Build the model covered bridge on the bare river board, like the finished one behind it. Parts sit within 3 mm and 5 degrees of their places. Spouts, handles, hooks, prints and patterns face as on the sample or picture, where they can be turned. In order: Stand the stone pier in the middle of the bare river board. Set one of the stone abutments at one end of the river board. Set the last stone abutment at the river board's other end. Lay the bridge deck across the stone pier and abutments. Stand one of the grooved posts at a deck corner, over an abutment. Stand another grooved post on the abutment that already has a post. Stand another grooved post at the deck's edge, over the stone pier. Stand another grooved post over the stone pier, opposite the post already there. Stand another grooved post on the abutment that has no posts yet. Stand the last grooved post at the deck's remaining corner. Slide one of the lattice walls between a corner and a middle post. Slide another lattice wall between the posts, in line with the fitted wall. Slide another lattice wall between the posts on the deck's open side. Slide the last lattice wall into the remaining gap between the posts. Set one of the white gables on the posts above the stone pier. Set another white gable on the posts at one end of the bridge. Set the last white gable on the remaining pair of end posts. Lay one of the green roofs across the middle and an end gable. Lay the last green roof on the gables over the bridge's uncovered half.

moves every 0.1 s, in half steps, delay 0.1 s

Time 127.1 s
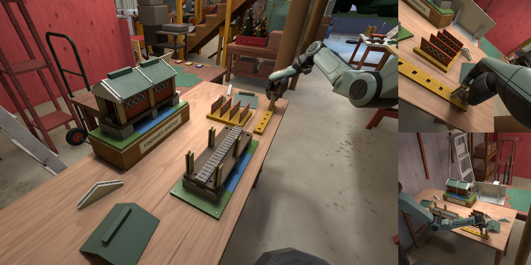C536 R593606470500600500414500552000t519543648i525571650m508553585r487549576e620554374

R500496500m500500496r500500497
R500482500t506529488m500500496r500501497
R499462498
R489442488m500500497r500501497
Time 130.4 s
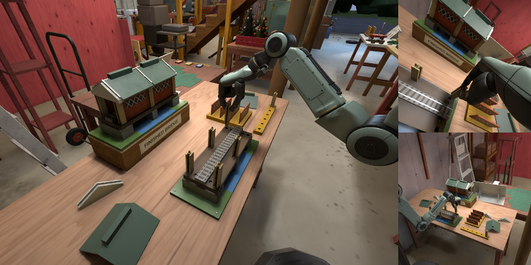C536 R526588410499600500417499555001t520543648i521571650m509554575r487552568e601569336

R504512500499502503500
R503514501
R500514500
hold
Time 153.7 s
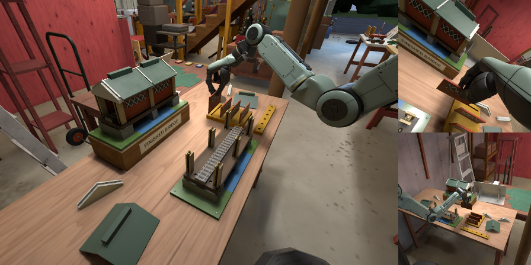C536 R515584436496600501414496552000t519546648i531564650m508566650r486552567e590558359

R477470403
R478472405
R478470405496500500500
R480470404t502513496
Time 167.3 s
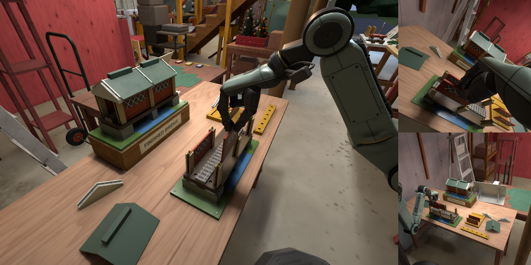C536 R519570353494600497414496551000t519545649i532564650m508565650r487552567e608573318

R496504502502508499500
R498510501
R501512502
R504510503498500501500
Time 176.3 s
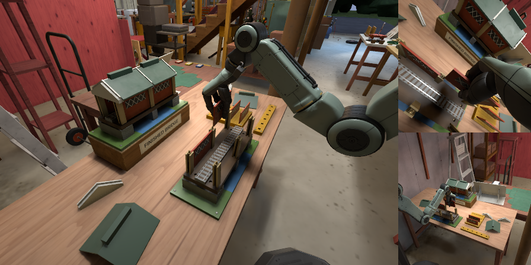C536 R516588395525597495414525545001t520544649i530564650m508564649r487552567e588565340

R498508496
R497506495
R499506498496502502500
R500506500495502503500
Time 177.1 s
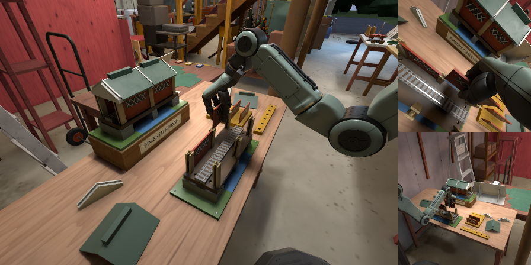C536 R516592395523597490414525545001t519544649i530564650m508564649r486552567e589566340

hold
hold
hold
R500514500
R502526499
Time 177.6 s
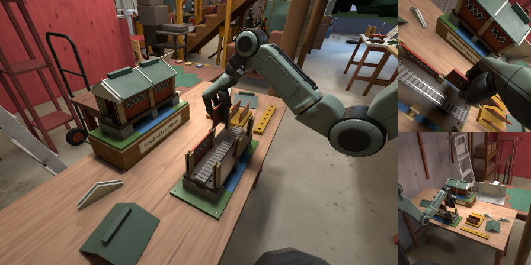C536 R516592395523597490414525545001t520544649i531565651m508564650r486552567e589566340

R502532499
R500534500
R500534500
R502532499501498502500
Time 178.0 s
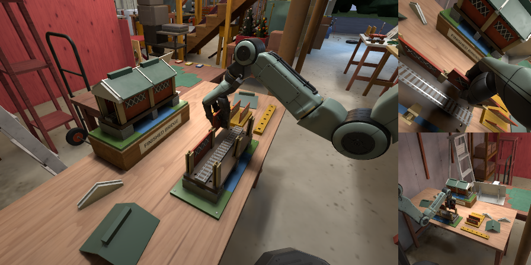C536 R516599395523597490414525545001t520544649i531565651m508564650r486552567e591567338

R502528499
R500522500
R500518500
R500514500
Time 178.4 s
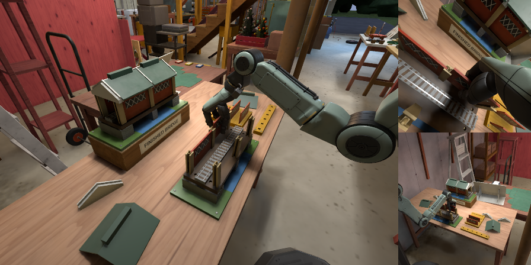C536 R516605395522597490414524544001t520544649i531565651m508564650r486552567e593567337

R500508500
hold
hold
hold
hold
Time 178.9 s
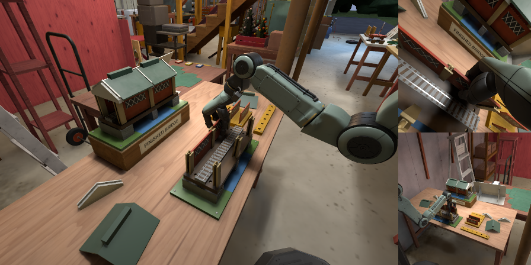C536 R516607395522597490413524544001t520544649i531565651m508564650r486552567e593568336

Rt499508498i499496499m500499500
Rt501500500i500499500m500499500
Rt500499500i500501500m500501500
hold
Rt500500499i500501500m500502500
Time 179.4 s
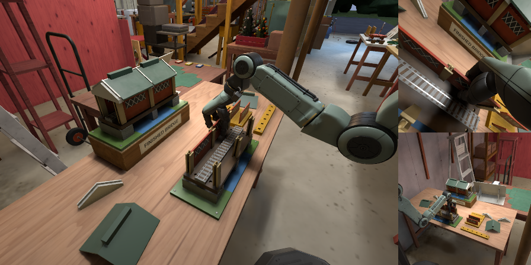C536 R516607395522597490413524544004t520542649i531566651m508564650r487552567e593568336

Ri500502500m500502500
Rt500496500i500506500m500506500r500500501
Rt499491500i499512499m500510500r500498506
Rt500493500i500508499m500508500r500497508
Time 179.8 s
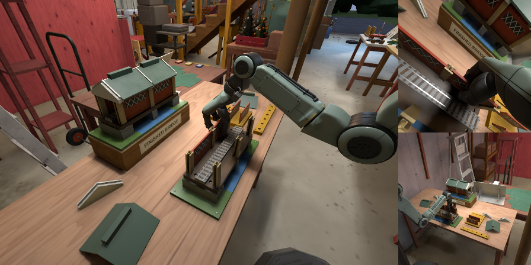C536 R516607395522597490413524544010t520540649i531570651m508569650r487552568e593568336

Rt500497500i500504499r500497508
Rt500502500r500499506
Ri500499500r500500504
Rr500500503
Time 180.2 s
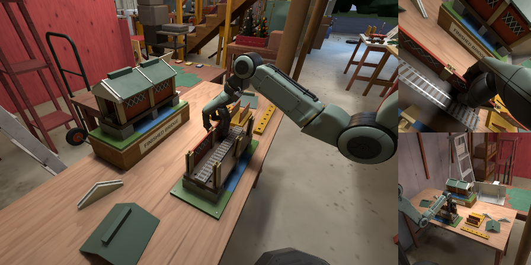C536 R516607395522597490413524544020t519536649i531576650m508575650r487549577e593568336

hold
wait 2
R500498500
hold
hold
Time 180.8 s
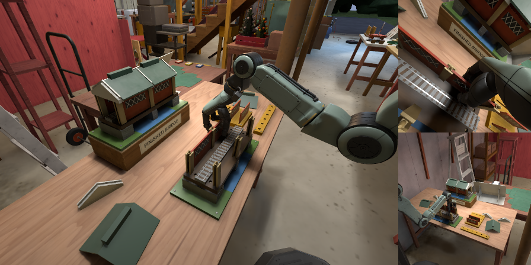C536 R516607395522597490413524544019t519537649i531575650m508575650r487548579e593568336

hold
R500486500
R502468499
R502448499
R500436500
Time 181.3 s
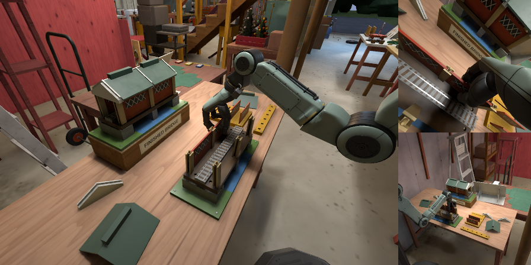C536 R516603395522597490413524544019t519537649i531575650m508575650r487548579e593567337

R498432501
R500436500499500498500
R500452500
R500470500
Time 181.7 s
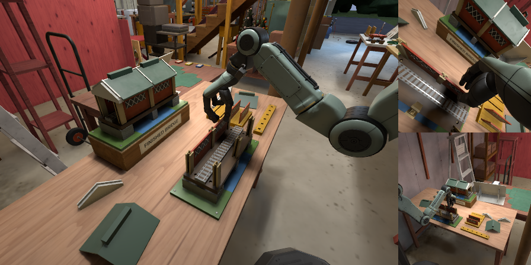C536 R516589395522597491413524544019t519537649i531575650m508575650r487548579e589565340

R500486500
hold
hold
hold
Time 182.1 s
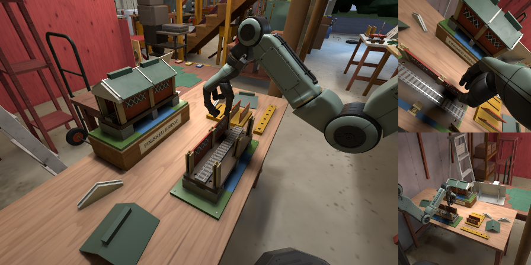C536 R516585395522597490414524544019t519537649i531575650m508575650r487548579e587564342

Rt500499501i500503501m500500499
Rt500489502i499515503m499492493
Rt500471503i498530503m498478472
Rt500462500i494540499m499477453
Rt501463497i492533496m500490455
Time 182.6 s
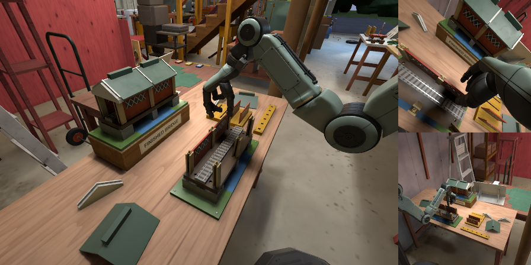C536 R516585395523597490414525544040t519518652i529597654m507558631r487548579e587564342

Rt500475496i493521495m501498473
Ri494508497m501499489
Ri497503499m501499493
hold
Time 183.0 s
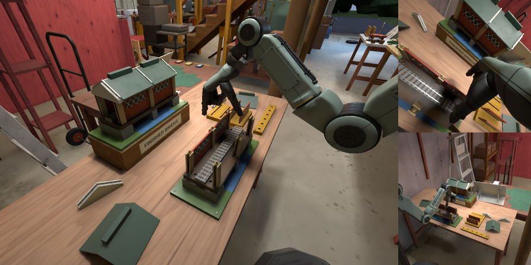C536 R516585395523597490414525544080t519487648i520623649m507551594r487548579e587564342

R500498496t500504501i499496501
R499496489t500508501i499492501m500501499
R498494479501502502500t500511501i500489501
R496492468502502504500t500511500i500489500
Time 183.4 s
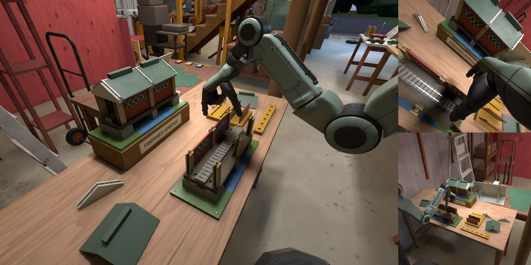C536 R516584393522597490414524544073t519493649i519618650m508552590r487548579e587565341

R495490457502502504500t500511500i500490500
R494488451502502504500t500511500i500490500
R493486445502502504500t500511500i500490500
R494488442500502504500t500511500i500489500
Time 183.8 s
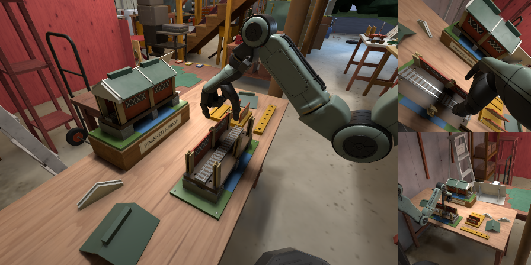C536 R514582383519598492414521546053t519507649i519604650m508553589r487548579e589566336

R494488442500502504500t500511500i500489500
R494486442502502504500t500510500i500489500
R494486442502502504500t500510500i500489500
R493486440500502504500t500509500i501489500
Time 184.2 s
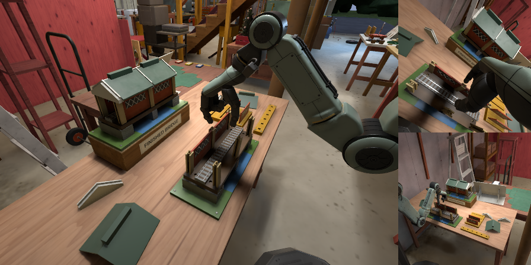C536 R513579370516599493414517548033t519519649i519591650m508553589r487548579e591568330

R493488440500502504500t500509500i500495500
R492486443501502506500t500509500i500495500
R494486442500502504500t501500500
R493488440502502504500t501503499i501492499m500500498r500500498
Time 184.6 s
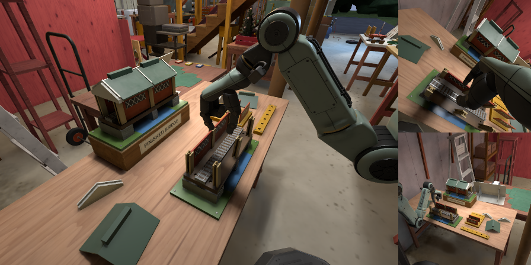C536 R511576357511599494414513550018t519530649i520583650m508553589r487548579e593570325

R492488443503502505500t500501500i500498500m500500501r500500501
R494488442501504506500t500502500i500498500m500500501r500500501
R494498447t500506499i501495499m500500499r500500499
R495516457501500502500t500501500i500501500m499500500r500500501
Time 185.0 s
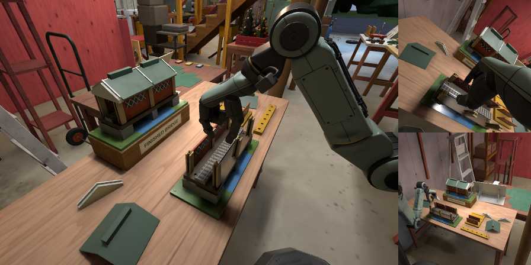C536 R509573344507600496415509552015t520531649i520579650m508552590r487548580e595571320

R496528472501500502500t500502500i500498500m499500500r500500499
R499532485t499499501i499503501m500500501r500500501
R500528496
R500522500t500499500
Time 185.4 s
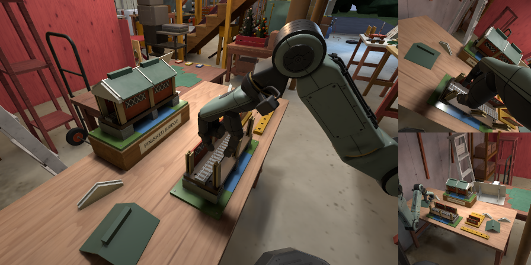C536 R508579339507600496415508552013t519533649i520578650m508552589r487548579e599572317

R501512502i500501500
R500504500
hold
hold
hold
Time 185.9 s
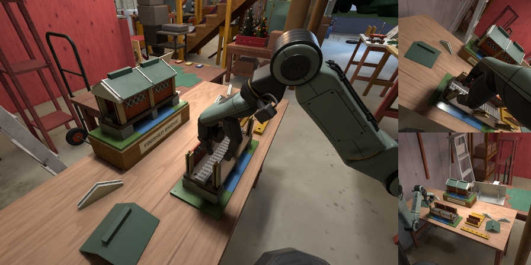C536 R508582339507600496415508552014t519532648i521580650m508553589r487548580e602572317

R499516503498500501500
R499536503t500501500i500498500
R500544500t500505500i500495500
R500542500i500494500
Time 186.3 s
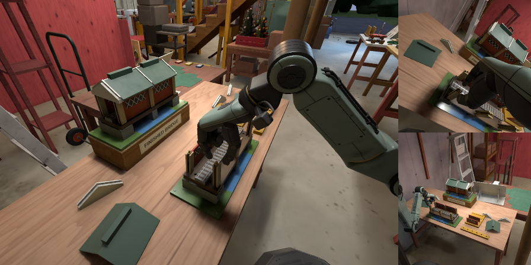C536 R508587339507600495415508552014t520533648i521579650m508552589r487548580e604572316

R500532500t500504500i501494500
R502522499t500504500i501494500
Ri501494500
R500502500t500504500i501494500
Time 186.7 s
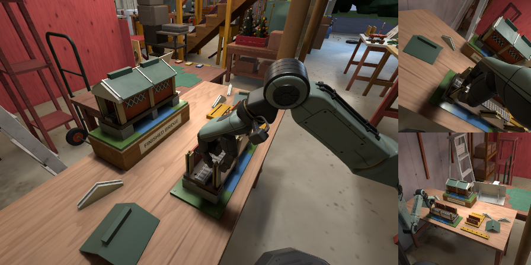C536 R508593339507600495415508552006t520538648i521572650m508553589r487548580e608573316

Rt500504499i501494498
Rt501516495i502484494m500500497r500500497
Rt503526490i505474488m500500496r500500496
Rt503529488i505472487
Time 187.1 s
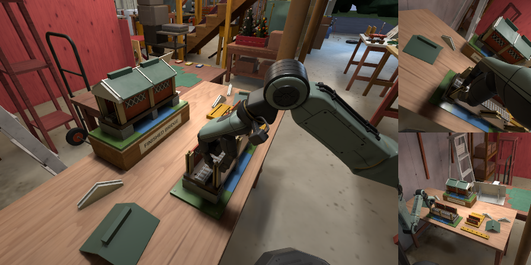C536 R508593339506600495415508552002t520539648i521569650m508553588r487549578e608573315

Rt503530489i505471487m500500496r500500497
Rm500500496r500500497
Rt503529489i505471487m500500496r500500497
Rm500500496r500501497
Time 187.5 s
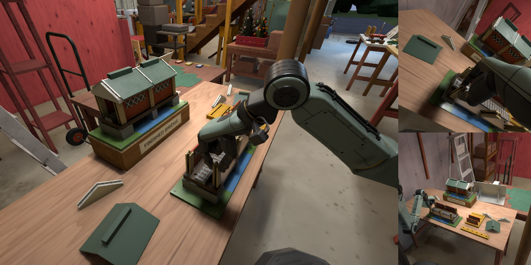C536 R508593339506600495415508552001t521541648i524569650m508553583r487549574e608573315

R500500500m500500496r500501497
R502504499
R502506499m500500497r500501497
R504508498
